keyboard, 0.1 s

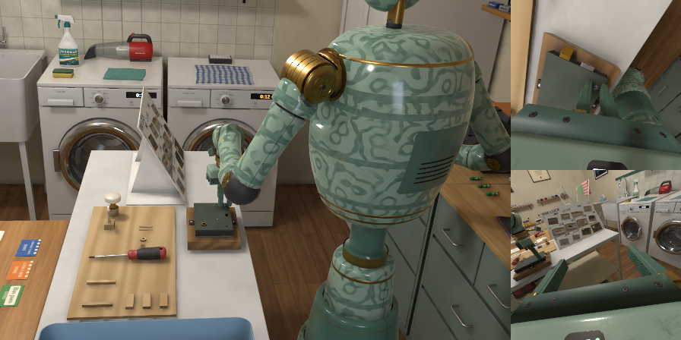R 376 714 1834, -93 14 35, 35 1 94, 110. L -39 839 1595, -1 100 0, 94 1 33, 16. Base. Camera 910, 3 41 91, 100 -6 0

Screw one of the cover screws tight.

L> q12
